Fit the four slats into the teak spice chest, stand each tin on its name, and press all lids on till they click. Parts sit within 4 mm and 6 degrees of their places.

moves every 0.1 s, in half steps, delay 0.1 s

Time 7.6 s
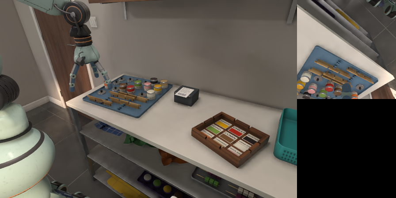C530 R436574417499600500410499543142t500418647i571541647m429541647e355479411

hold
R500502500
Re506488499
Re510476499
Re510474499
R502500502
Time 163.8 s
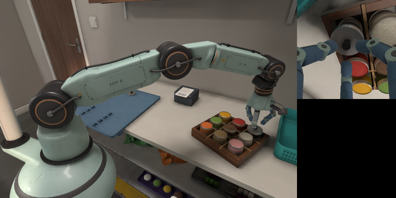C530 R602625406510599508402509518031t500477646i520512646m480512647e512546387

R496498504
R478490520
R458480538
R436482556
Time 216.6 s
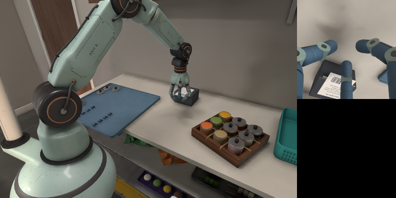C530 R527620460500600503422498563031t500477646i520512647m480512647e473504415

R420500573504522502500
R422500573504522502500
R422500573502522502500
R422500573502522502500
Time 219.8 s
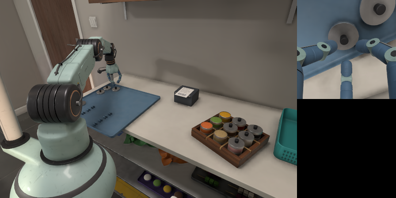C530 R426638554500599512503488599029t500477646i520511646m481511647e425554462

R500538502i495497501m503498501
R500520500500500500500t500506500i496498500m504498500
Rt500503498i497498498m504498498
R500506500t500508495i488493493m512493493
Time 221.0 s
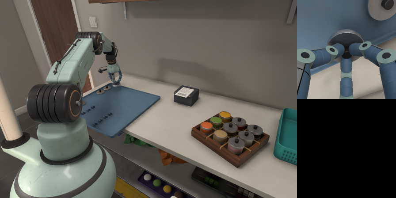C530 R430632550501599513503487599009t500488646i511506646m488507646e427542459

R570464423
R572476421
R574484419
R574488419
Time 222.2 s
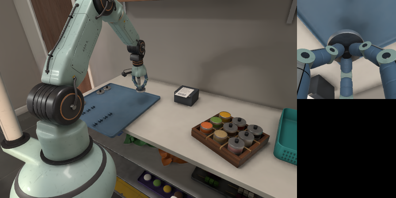C530 R480622495500599513504487599009t500488646i511506646m488507646e452501427

R577500417
R574500419
R574500419
R574500419
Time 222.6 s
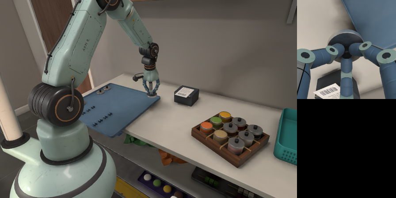C530 R495622479500599513504487599009t500488646i511506646m488507646e458498421

R575500417498502498500
R575500417
R577500417
R574500419
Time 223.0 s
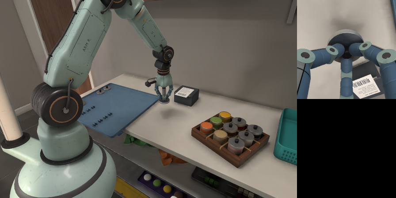C530 R511621461500599513504487599009t500488646i511506646m488507646e465497413

R574500419498500500500
R574502419
R574502419
R574500419
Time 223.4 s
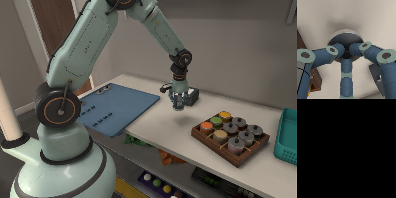C530 R528622443500599513504487599009t500488646i511506646m488507646e473498405

R577500417
R575500417498502500500
R574502419
R574504419
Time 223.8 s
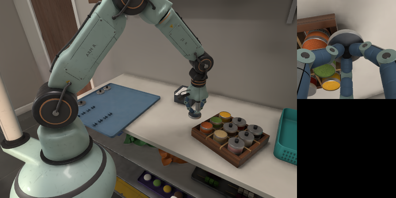C530 R544622425500599512505488599009t500488646i511506646m488507646e482501397

R572506421
R568506424
R554510441
R536512461
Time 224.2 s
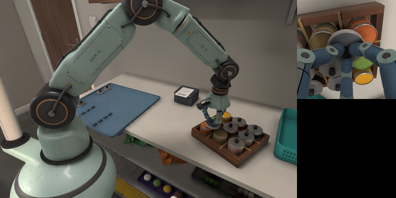C530 R560623408500599512505488599009t500488646i511506646m488507646e491508389

R518508482
R505504494
Rt500514493i479491487m522489486
hold
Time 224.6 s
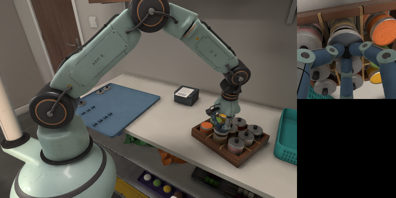C530 R565625402500599512505488599009t500488646i511506646m488507646e495511386

hold
hold
R500510500500500498500
R500518500
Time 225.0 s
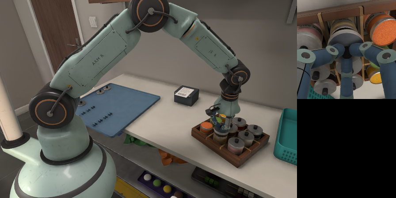C530 R565625402500599512505488599009t500488646i511507646m488507646e495511386

R498520500498500498500
R500516500
R500514500500500500500
R500514500
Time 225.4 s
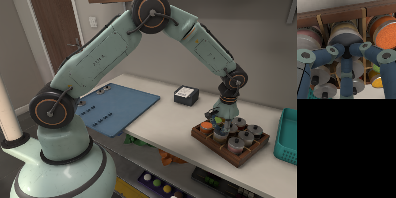C530 R565628402502599511505489599009t500488646i511507646m488507646e496512387

R500518500
R500520500
R500526500
R500532500t500514492i481488487m520487486
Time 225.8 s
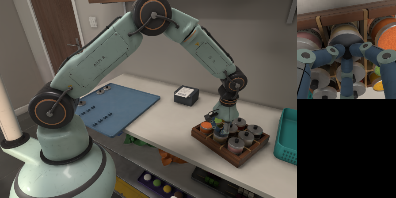C530 R565631402502599512505488599009t500489645i511507646m489508646e497514387

R500532502
R500528502
R500516502
R500502502
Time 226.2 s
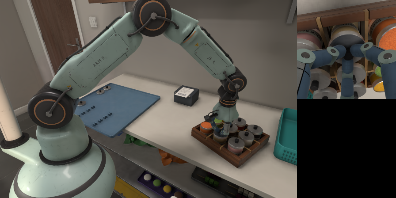C530 R565631402502599511505488599009t500490644i511508645m489509646e497514387

R500490502
R500482500
R500484500
Rt500515492m520488487
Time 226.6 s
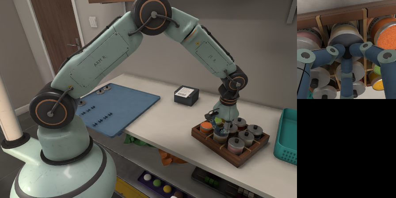C530 R565629402501599511505488599009t500489645i511507645m488507646e496513387

hold
hold
hold
R496506500
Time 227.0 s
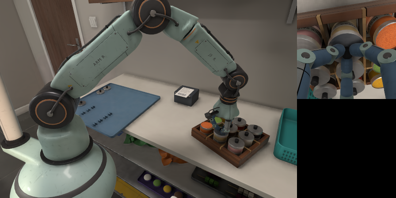C530 R565628402502599512505488599009t500489645i511507645m488507646e496512387

R496512500t500512494i485492492m516491491
R498510500t500504498i495497497m505497497
Rt500499500i501500500m499500500
Rt500497500i503501500m497501500
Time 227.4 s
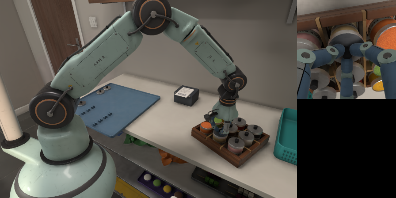C530 R564630402501599512505488599010t500488646i512507646m488508646e496513387

R500496500t500495500i504502500m496502500
R500492500t500489500i508505500m492504500
R500488498i507504500m493504500
R500478498t500494501i505503501m496502501
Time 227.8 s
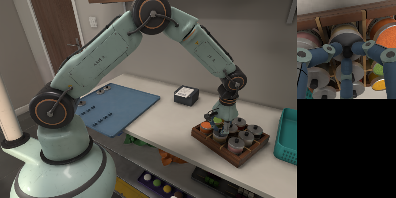C530 R564629402502599512505488599021t500482646i516509646m483510646e496512387

R500470500i502501501
R500478500
hold
hold
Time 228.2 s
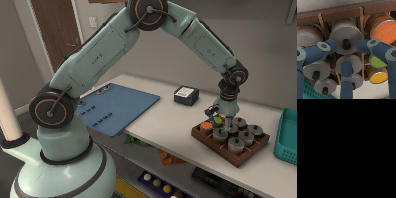C530 R564624402502599512505488599032t500476647i521512647m479512647e494510387

hold
R472490515
R443480532
R421480544498500498500
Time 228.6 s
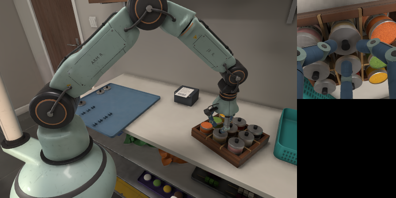C530 R562624403501599512505488599032t500476647i521512647m479512647e492508387

R411488551
R404494555
R402496555500500502500
R402496555498500502500
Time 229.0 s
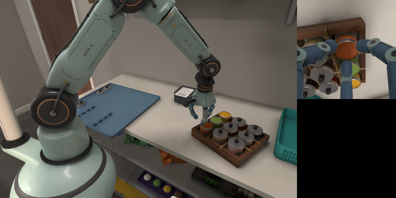C530 R543621414503599511505489599032t500476647i521512647m479512647e480498392

R404498555
R404500555
R404500555500498504500
R404498555498498504500
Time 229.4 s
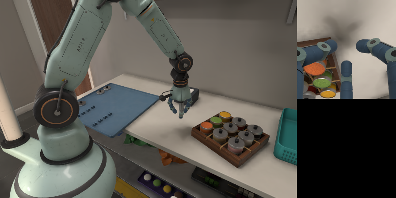C530 R522620426503600509505491599032t500476647i521512647m479512647e468491398

R404500555
R404500555
R404500555500500502500
R404500555498500502500
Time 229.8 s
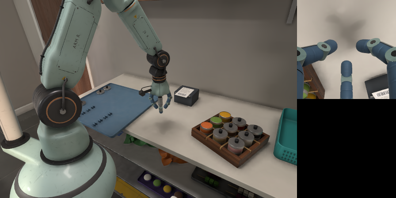C530 R501620438502600508504492600032t500476647i521512647m479512647e457488402

R404500553
R404500555
R404500555500500502500
R404500555
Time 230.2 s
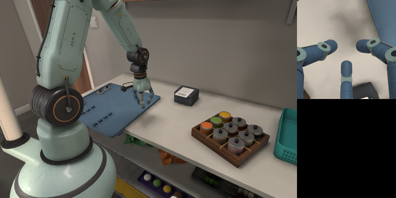C530 R480620450502600506504494600032t500476647i521512647m479512647e448486406

R402500557498498502500
R402500557
R404500555500500504500
R404500555500500504500
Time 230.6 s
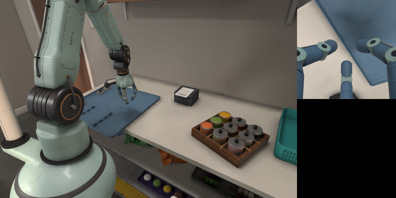C530 R458620461502600504504495600032t500476647i521512647m479512647e439486411

R404500555
R404500555498500502500
R404500555
R404500557
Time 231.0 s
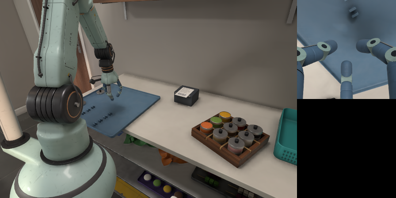C530 R437620473501600503504497600032t500476647i521512647m479512647e431489418

R404502555500498502500
R402502555
R404504555498500502500
R404508555
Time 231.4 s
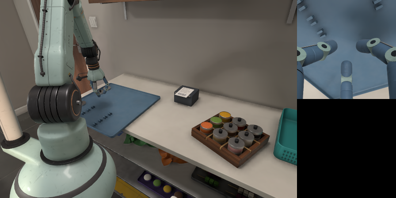C530 R416620485501600502503498600032t500476647i521512647m479512647e422493425

R406510553
R404514553500498502500
R404522553
R411534551500500502500
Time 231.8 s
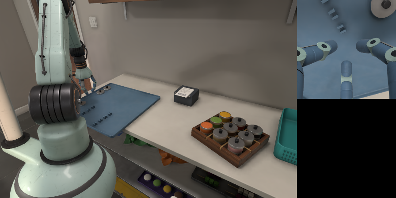C530 R395622497501600500503499600032t500476647i521512647m479512647e412501434

R421544546
R447550531500500502500
R470548517
R489530507
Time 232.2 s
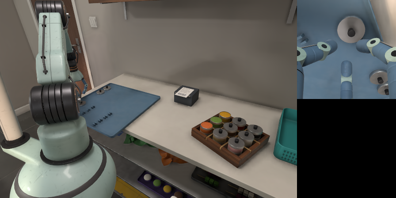C530 R377633507501600499503501600032t500476647i521512647m479512647e401516444

hold
hold
hold
R502526500m501499500
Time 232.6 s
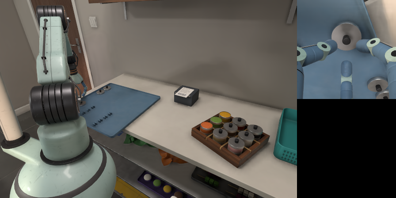C530 R376635507500600500503500600032t500476647i521512647m479512647e401517445

R502550500t500505499i494496498m506496498
R500552502502500502500t500505500i496497500m505497500
R500538502t500508500i493496500m506497500
R500522498500500500500t500506498i492495497m509495496
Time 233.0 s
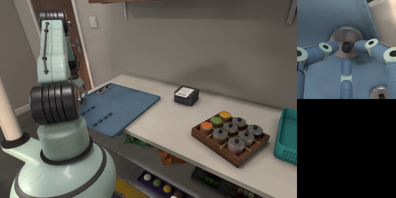C530 R377643508500600500503500600024t500480646i517510646m483509646e400521447

R500506500t500504500i497498500m504498500
R500500500t500504500i497498500m503498500
Rt500502499i497499499m503498499
R500496500t500508496i488493493m512493493
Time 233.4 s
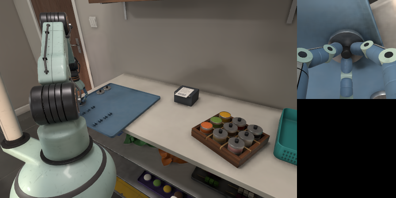C530 R377646507500600500503500600014t500485646i513507646m488507646e400523448

R502476500t500514492i481489487m519489487
R506450497t500514492
R527430491
R550424483
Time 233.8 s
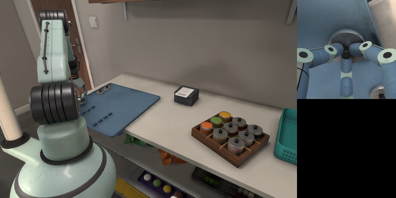C530 R377640507500600500503500600010t500487645i511506645m490506645e401519446

R573436475
R590452469
R598466465
R602476466
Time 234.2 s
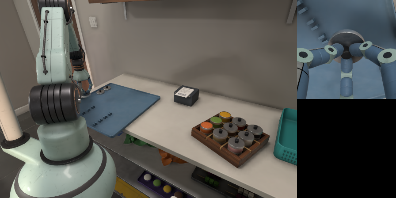C530 R392626502499600501503499600009t500487645i511506645m490506645e411506439

R604484466
R604490464
R604494464
R604496464498502498500
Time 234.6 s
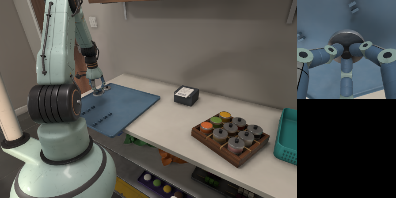C530 R415622494499600501503499600009t500487645i511506645m490506645e422499432

R604498464
R604500464
R606500464
R604500466
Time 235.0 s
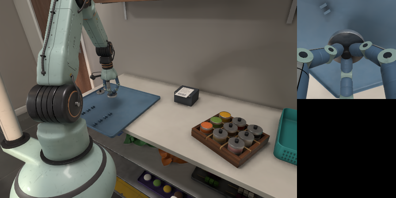C530 R438622486499600500504500600009t500487645i511506645m490506645e432495427

R602500466
R602500464
R604500464
R604500464
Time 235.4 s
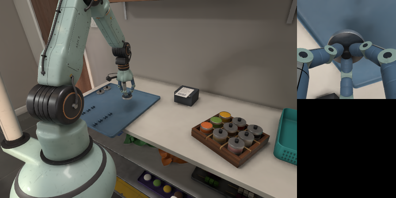C530 R461622479499600500504500600009t500487645i511506645m490506645e442494423

R604500464498502498500
R604500464
R604500466
R604500464
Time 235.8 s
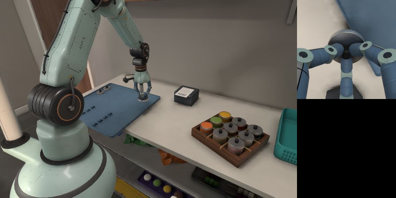C530 R484622471499600500504500600009t500487645i511506645m490506645e453496420

R604500464
R604500466
R606500464
R606498464
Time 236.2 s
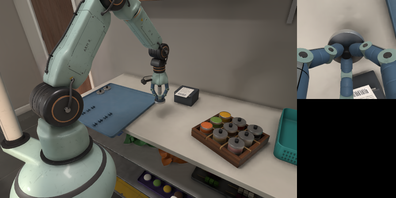C530 R506622463499600500505500600009t500487645i511506645m490506645e464499417

R604500464
R602500464
R604500464498502498500
R602500466
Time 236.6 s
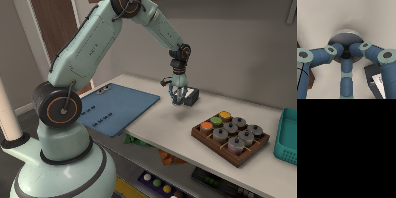C530 R530622455499600500504500600009t500487645i511506645m490506645e475505414

R602502466
R604502464
R604502464
R604502464
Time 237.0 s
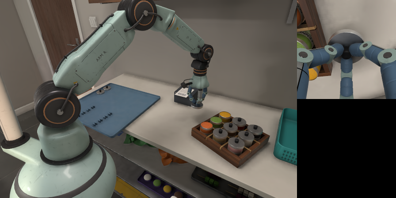C530 R553622447499600499505501600009t500487645i511506645m490506645e487515411

R600504466i483491489m517489488
R594508467
R575512475
R552512483
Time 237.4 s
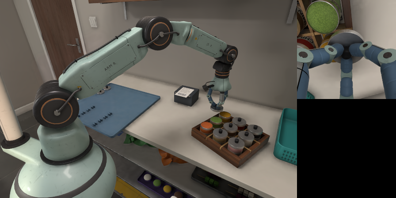C530 R574623440499600499505501600009t500487645i511506645m490506645e500531407

R525508492
hold
hold
hold
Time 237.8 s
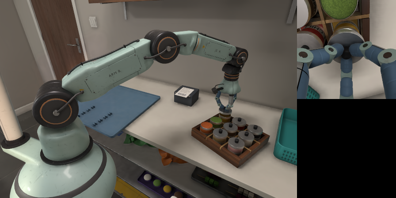C530 R581625437499600499505501600009t500487645i511506645m490506645e504539406

R502500500
R502506500
R502516498500502498500
R502520498
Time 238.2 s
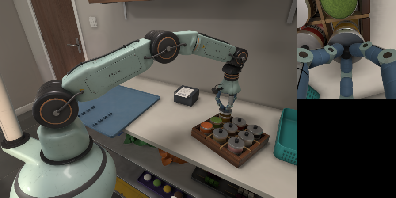C530 R582626437500600499505501600009t500487645i511506645m490506645e504540406

R500518500
R500514500
R500512500
R500514500
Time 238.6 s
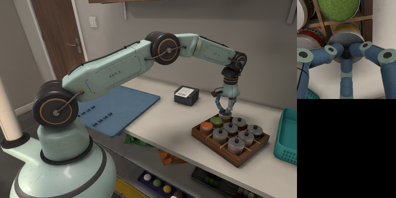C530 R582629437500600499506501600009t500487645i511506645m490506645e504541406

R500520500
R500522500
R500528500
R500532500
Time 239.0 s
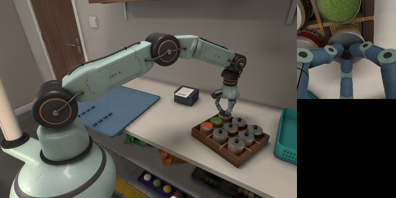C530 R582631437501600499506500600009t500487644i511507644m490506645e505542406

hold
R500524500
R500510500
R500496500
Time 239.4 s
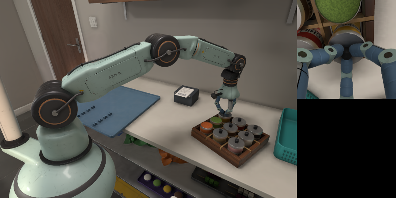C530 R582631437501600499506501600009t500487644i511507644m490506644e505543406

R500486500
R500482500
Rm517491489
R500496500
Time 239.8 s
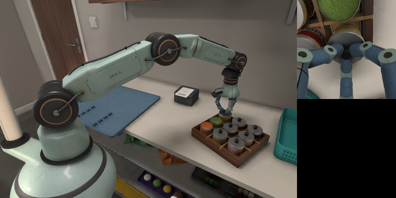C530 R582629437500600499506501600009t500487645i511506644m490506644e504541406

hold
hold
hold
R498506498
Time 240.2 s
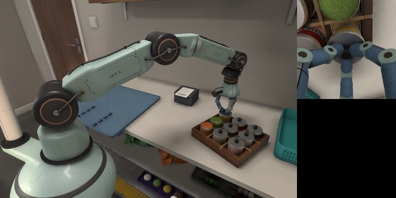C530 R582629437501600499506501600009t500487645i511506644m490506644e504541406

R498512498t500510495i487493492m513492492
R500510500500500498500t500503499i495497498m505497498
R500506500t500499500i501500500m499501500
R500500500t500497500i503502500m497502500
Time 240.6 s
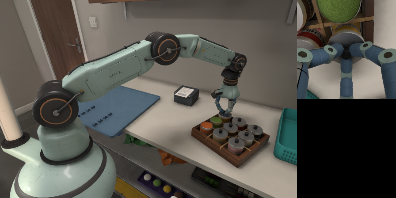C530 R582631437501600499506501600010t500486645i511506644m489506645e504541406

R500496500t500495500i504503500m496502500
R500492500t500492501i507504501m492504501
R500488500t500494501m491505501
R500478498t500496501m494503501
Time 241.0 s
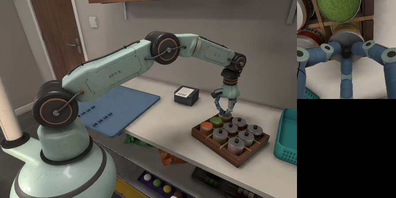C530 R582630437501600499506500600024t500479646i517510645m483509646e504540406

R500470498m498502501
R498480500i501501501
Rt500499500i501501501
R500500500
